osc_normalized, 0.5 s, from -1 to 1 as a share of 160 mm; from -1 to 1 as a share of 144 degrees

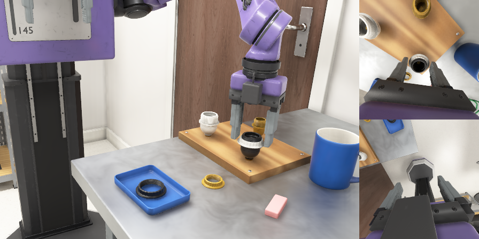R 358 -23 277, 0 0 -100, 0 -100 0, 94. L 588 285 70, 0 0 -100, 85 53 0, 57. Camera 1071 -159 338, -81 47 -35, 48 87 4

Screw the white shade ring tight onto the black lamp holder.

[0.000, 0.000, 0.000, 0.000, 0.000, 0.000, -1.00, 0.002, -0.002, 0.001, 0.000, -0.001, 0.028, -0.21]
